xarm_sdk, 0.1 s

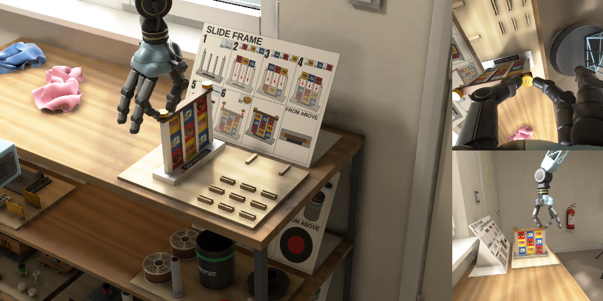R 512 -263 218, 1 0 -100, -92 39 -1, 19, tips 0 -23 175, 30 98 175, 0 20 178, -30 94 177. Camera -780 -1180 1075, 73 42 -53, 48 -88 -3
arm.set_servo_cartesian([511.6, -263.0, 217.7, -179.5, 0.1, -112.8])
arm.set_gripper_position(105)
arm.move_thumb(0.0, -22.5, 175.4)
arm.move_index(30.3, 98.1, 175.3)
arm.move_middle(0.0, 19.5, 178.2)
arm.move_ring(-30.3, 94.5, 176.6)

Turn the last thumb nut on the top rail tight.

arm.set_servo_cartesian([512.2, -263.9, 220.6, -179.5, 0.1, -113.3])
arm.set_gripper_position(22)
arm.move_thumb(0.0, -21.5, 174.4)
arm.move_index(30.3, 98.2, 175.3)
arm.move_middle(0.0, 16.5, 177.2)
arm.move_ring(-30.3, 94.1, 176.8)
